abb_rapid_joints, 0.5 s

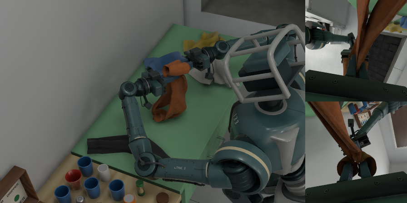R joints 67 80 -63 132 152 -7 131, 431 -132 1016, 53 85 5, -84 51 22, 18. L joints 73 9 -57 70 139 -75 114, 432 -123 986, -52 -84 -12, 85 -53 -1, 4. Torso joints 220. Base. Camera -221 1115 2174, 38 -62 -68, -89 -46 -8
T_ROB_R: MoveAbsJ [67.4,79.5,-63.2,132.3,152.3,-7.3,130.8], vmax, fine, tool0;
T_ROB_R: g_MoveTo 17.7;
T_ROB_L: MoveAbsJ [73.1,9.4,-57.5,70.3,138.9,-74.7,114.0], vmax, fine, tool0;
T_ROB_L: g_MoveTo 4.3;
Set_torso [220.0];
Set_base [0.0,0.0,0.0];

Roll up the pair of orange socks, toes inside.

T_ROB_L: MoveAbsJ [73.5,11.4,-55.9,67.6,140.0,-79.2,112.8], vmax, fine, tool0;
T_ROB_L: g_MoveTo 0.0;
